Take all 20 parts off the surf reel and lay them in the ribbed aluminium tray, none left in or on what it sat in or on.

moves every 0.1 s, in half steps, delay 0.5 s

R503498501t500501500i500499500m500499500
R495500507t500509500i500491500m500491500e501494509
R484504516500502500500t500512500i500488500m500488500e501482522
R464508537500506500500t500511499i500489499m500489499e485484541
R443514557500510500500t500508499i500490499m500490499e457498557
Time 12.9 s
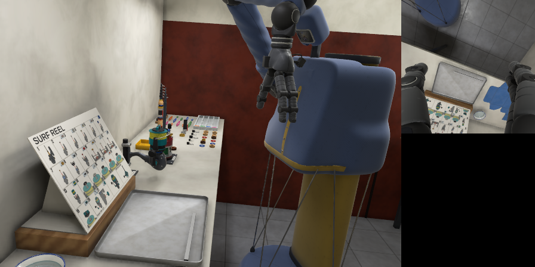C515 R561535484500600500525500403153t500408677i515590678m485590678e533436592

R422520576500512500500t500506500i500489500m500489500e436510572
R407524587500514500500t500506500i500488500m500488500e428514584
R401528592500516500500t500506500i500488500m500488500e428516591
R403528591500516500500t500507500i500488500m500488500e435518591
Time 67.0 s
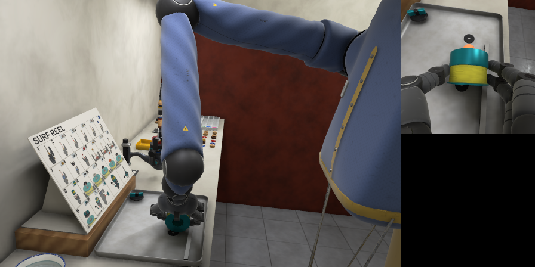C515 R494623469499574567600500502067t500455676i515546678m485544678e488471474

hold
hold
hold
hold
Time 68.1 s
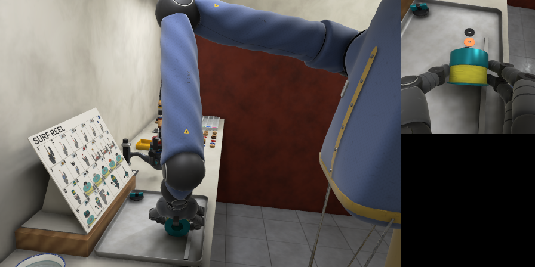C515 R494623465499574567600500502067t500455676i515546678m485544678e489472471

R497480495456508500500e506440638
R497480490452510500500e512458660
R493482488450510501500
R491486484451512503500
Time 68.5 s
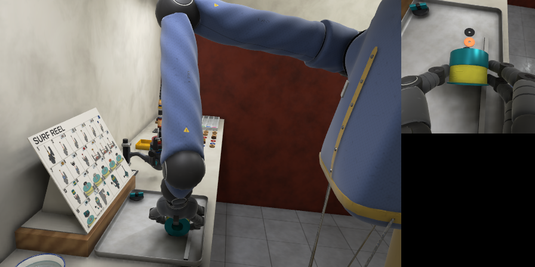C515 R494622464499578562600500501067t500455676i515546678m485544678e488468479

R492490482451512503500
R493492481449512504500
R493492481450512506500
R494496482448514507500e558548670
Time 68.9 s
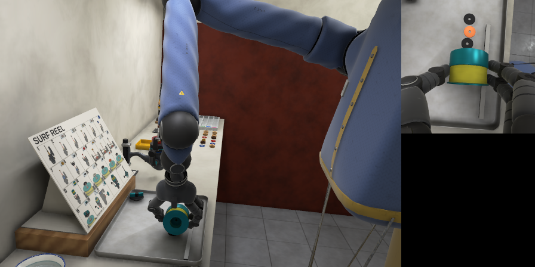C515 R492619462501593536600500496067t500455676i515546678m485544678e490458508

R493502481447514508500
R493506481446514511500
R493508481447512512500
R495510480445512513500e591612644
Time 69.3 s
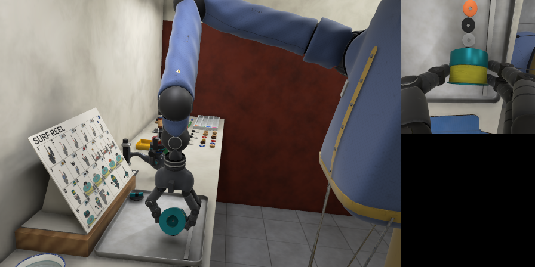C515 R490618458500600502599500487067t500455676i515546678m485544678e498462542

R495514480444514514500e599626634
R493518481443514517500
R495522484447512517500e598634593
R496526489452510517500e587620570
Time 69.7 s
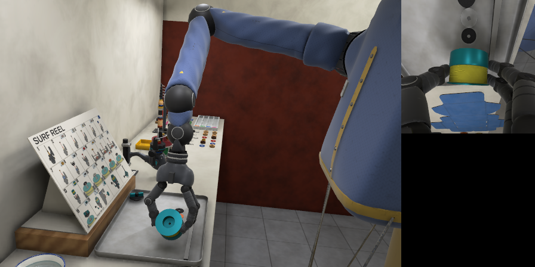C515 R488619453492594467597500478067t500455676i515546678m485544678e511477573

R498524492461506516500e578612550
R501524495470506513500t500517496i500486498m500487498e565596536
R501512497482504508500t500507499i500495500m500495500e542560520
Rt500499500i500501500m500501500
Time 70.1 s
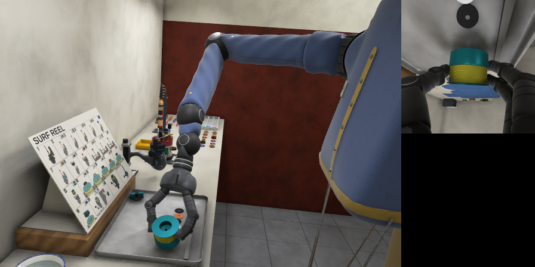C515 R486622449479574436595500469067t500455676i515546678m485544678e530502595

Rt500498500i500502500m500502500
Rt500497500i500503500m500503500
Rt500497500i500504500m500504500
Rt500490500i500509500m500509500
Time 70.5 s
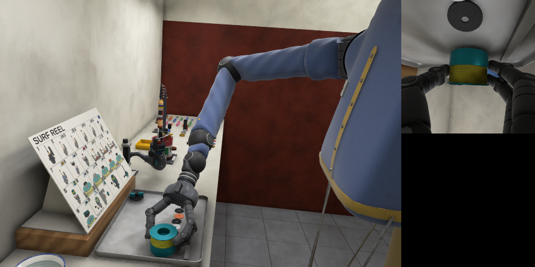C515 R486626447470555422594500465068t500455676i515546678m485544678e541520602

Ri500506500
Rt500494500
hold
hold
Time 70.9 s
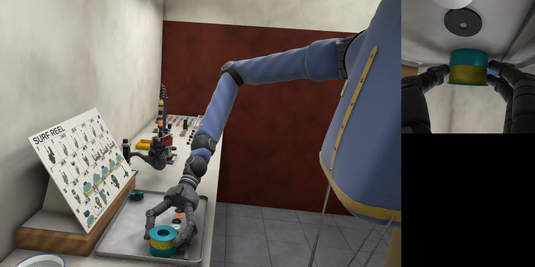C515 R486627447470553421593500464074t500452676i515549678m485547678e542520602

hold
R501484497
R502468499
R501442502
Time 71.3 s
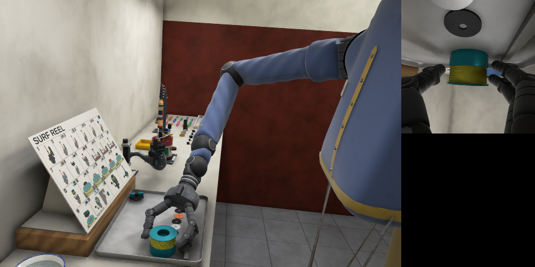C515 R486627447470553421593500464089t500443676i515555678m485555678e542521602

R501424506502500499500e511448519
R493422532506498494500e514422524
R487434561513498490500t500504500i500496500m500496500
R481444590519496484500t500512500i500488500m500488500
R477446608522494482500t500512500i500488500m500488500e536396530
R472448618526494480500t500512500i500488500m500488500e532394523
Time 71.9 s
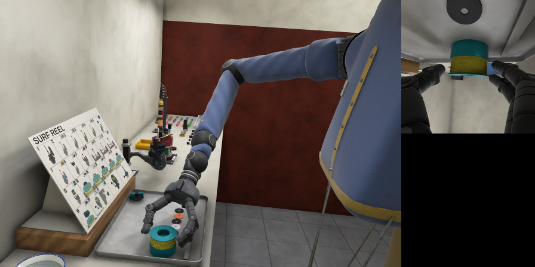C515 R485618448469553421593500464089t500443676i515555678m485555678e543514605

R473450620526494480500t500502500i500498500m500498500e530404515
R473452620527494479500t500509499i500493499m500493499e529426513
R471450621528494481500t500501500i500499500m500499500e524444509
R471450621528492481500t500509499i500493499m500493499
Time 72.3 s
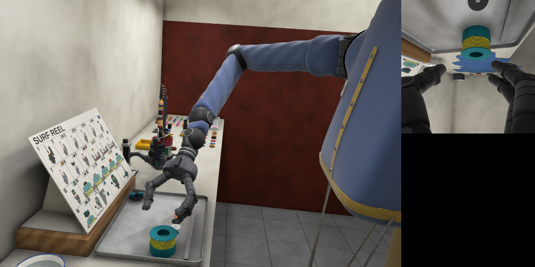C515 R483605462475562426594496466075t500451677i515548678m485548678e550495611

R473452620527492482500t500500501i500498500m500498500
R471454621528492481500t500506499i500495499m500495499
R471452621528490481500t500498501i500501501m500501501
R471452621528490481500t500498500e472454472
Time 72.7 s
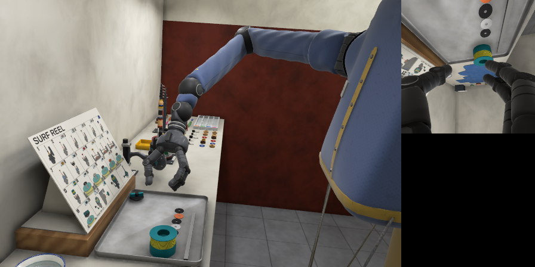C515 R477596488487577437594490468058t500460676i515540678m485540678e556479615

R473454620528490481500e464456466
R474458622528490481500e458466464
R472458618527490482500e449464456
R473464620527488482500e439452443
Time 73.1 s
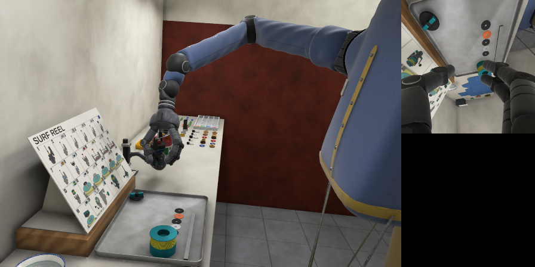C515 R472587514500587451594484471050t500464676i515536677m485536677e556466613

R472464618528488484500e431438429
R476470609528490484500e433446428
R478476594524490486500
R487484568517492490500
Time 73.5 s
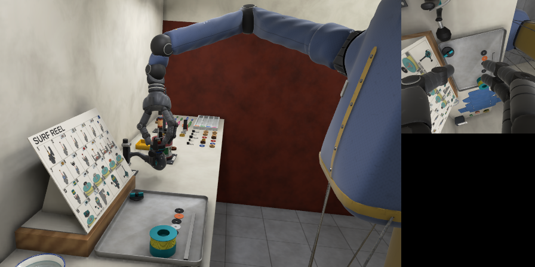C515 R466578540514594468594477474054t500461676i515538679m485538678e551459607

R492488542511494496500
R498494520508498498500
hold
R501498497
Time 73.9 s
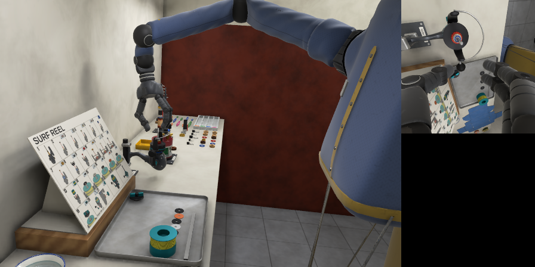C515 R461572564526595485593471476055t500461676i515538679m485538678e540448595

hold
hold
hold
R502506499500504500500t500501500i500499500m500499500
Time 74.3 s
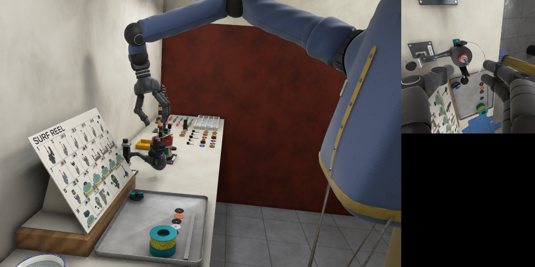C515 R459570573530595492592469477055t500461676i515538679m485538678e536446591

R502520499500510500500
R503538501500514500500
R503550501500514500500
R504556500
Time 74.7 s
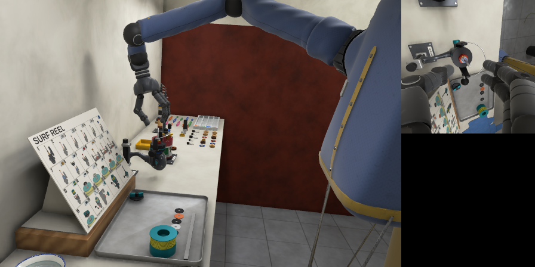C515 R459571573530595492592469477055t500461676i515538679m485538678e536446591

R503556498501504502500
R502552496e486534499
R502546496e483528494
R502534496e485524495
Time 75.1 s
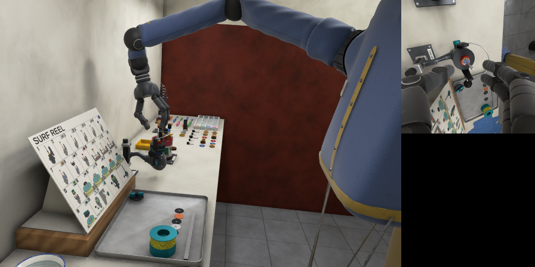C515 R459578573530595490590469470053t500462676i515537679m485537678e536452593

R502520499e490522499
R502510499
R503510498
hold
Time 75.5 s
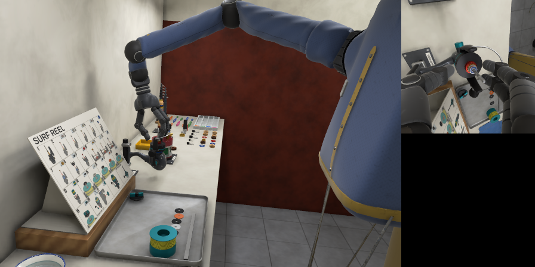C515 R459590573529595490589469468053t500462676i515537679m485537678e534458593

hold
hold
Ri500499499
hold
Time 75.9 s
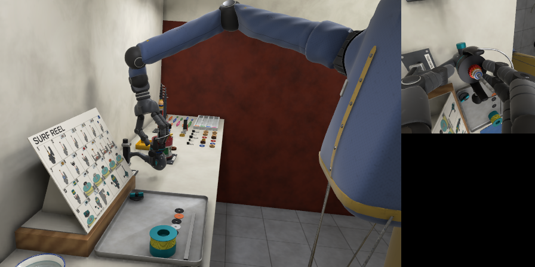C515 R459594573529595490590469468053t500462676i515537679m485537678e533461594

hold
Rm500499499
R502496496
hold
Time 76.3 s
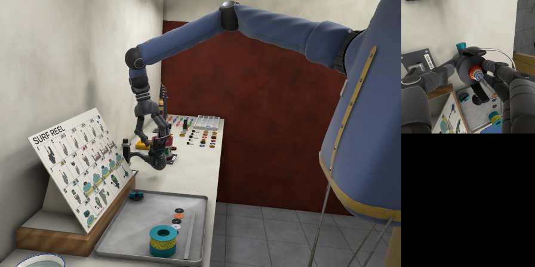C515 R459594573529595490590469468053t500462676i515537678m485537678e533461594

hold
hold
R501500497
R501502497
hold
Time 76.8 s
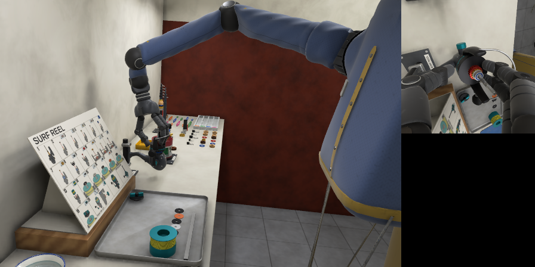C515 R459594573529595490590469468052t500462676i515536678m485536678e533461594

Ri500500501m500500501
hold
hold
R503498498t500502500i500498500m500499500
